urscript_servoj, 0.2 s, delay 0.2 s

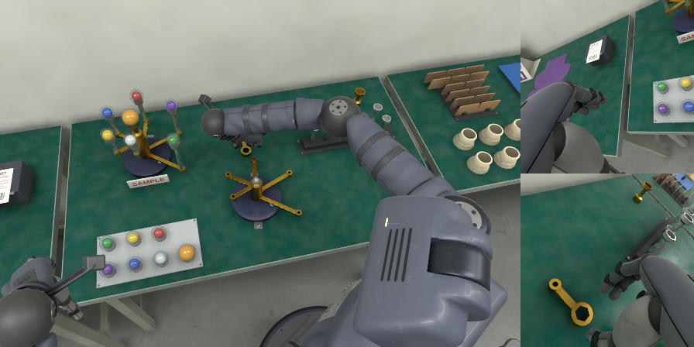R joints 90 13 -109 57 75 -102 146, 643 -198 71, 9 -2 -100, -18 -98 0, 43, tips 15 18 124, 24 76 125, 6 76 126, -10 40 66, -21 39 60. L joints 61 73 -25 115 76 -97 31, 473 382 311, 0 0 -100, -100 0 0, 96, tips 15 12 123, 21 -106 124, 4 -106 125, -13 -107 122, -28 -104 102. Torso joints 648. Base. Camera 98 242 1008, 39 -36 -85, -67 -74 1
servoj([1.5742, 0.2209, -1.8971, 0.9962, 1.3117, -1.7829, 2.5519]) # right
rq_move(140) # right
set_thumb([0.015, 0.018, 0.124]) # right
set_index([0.024, 0.076, 0.125]) # right
set_middle([0.006, 0.076, 0.126]) # right
set_ring([-0.010, 0.040, 0.066]) # right
set_little([-0.021, 0.039, 0.060]) # right
servoj([1.0707, 1.2805, -0.4288, 2.0044, 1.3346, -1.6916, 0.5399]) # left
rq_move(0) # left
set_thumb([0.015, 0.012, 0.123]) # left
set_index([0.021, -0.106, 0.124]) # left
set_middle([0.004, -0.106, 0.125]) # left
set_ring([-0.013, -0.107, 0.122]) # left
set_little([-0.028, -0.104, 0.102]) # left
set_torso([0.648])
set_base([0.000, 0.000, 0.0000])

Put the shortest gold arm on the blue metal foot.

servoj([1.5247, 0.1776, -1.8973, 0.8692, 1.2986, -1.7612, 2.5466]) # right
rq_move(139) # right
set_thumb([0.015, 0.017, 0.124]) # right
set_middle([0.006, 0.077, 0.125]) # right
set_ring([-0.010, 0.041, 0.066]) # right
servoj([1.0702, 1.2802, -0.4289, 2.0032, 1.3352, -1.6911, 0.5393]) # left
set_base([0.000, 0.000, 0.0003])
